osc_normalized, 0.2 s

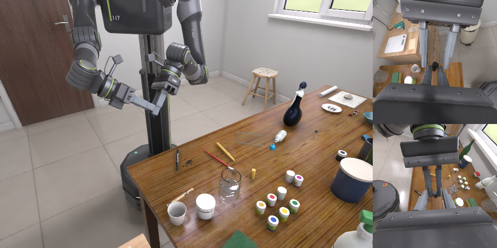R 549 203 284, -37 72 -59, 67 64 36, 36. L 541 219 266, 64 -26 -72, -67 -65 -36, 13. Camera 1149 444 626, -83 -16 -54, -19 98 0

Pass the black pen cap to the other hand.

[-0.001, 0.002, -0.003, 0.000, 0.000, 0.000, 1.00, 0.000, 0.000, 0.000, 0.000, 0.000, 0.000, 1.00]
